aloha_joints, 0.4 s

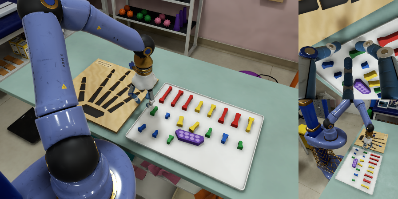R joints -53 46 -60 115 54 51 22, 472 55 61, 1 1 -100, 52 -85 0, 32, tips 0 -24 147, 21 12 147, -21 12 147. Torso joints 500. Base. Camera -113 -287 741, 62 34 -71, 48 -88 -1
[-0.930, 0.809, -1.039, 2.014, 0.943, 0.889, 0.376, 0.22, 0.000, -0.024, 0.147, 0.021, 0.012, 0.147, -0.021, 0.012, 0.147, 0.500, 0.000, 0.000, 0.000]

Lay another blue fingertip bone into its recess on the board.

[-0.767, 0.573, -0.947, 2.282, 0.801, 0.665, -0.490, 0.22, 0.000, -0.024, 0.147, 0.021, 0.012, 0.147, -0.020, 0.012, 0.147, 0.499, 0.000, 0.000, 0.000]
